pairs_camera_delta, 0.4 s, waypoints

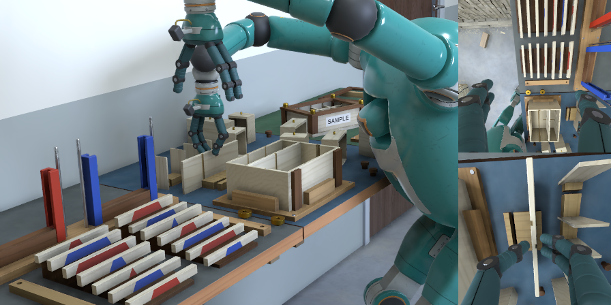R -49 -10 1932, 5 96 27, -80 -12 58, 16, tips 0 -16 146, 12 17 147, -12 17 147. L -47 -123 1454, 5 96 27, -75 -14 65, 126, tips 0 75 145, 12 -74 147, -12 -74 147. Base. Camera 598, -5 -96 -27

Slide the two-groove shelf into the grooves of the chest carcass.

R: position x=+0 y=+7 z=+2 rotation rx=+0.0 ry=+0.0 rz=+0.1 grip=-16 thumb thumb_x=+0 thumb_y=+10 thumb_z=+0 index index_x=+0 index_y=-8 index_z=+0 middle middle_x=+0 middle_y=-8 middle_z=+0 | L: position x=+0 y=+0 z=+0 | base forward=+0 left=+0 turn_left=+0.0
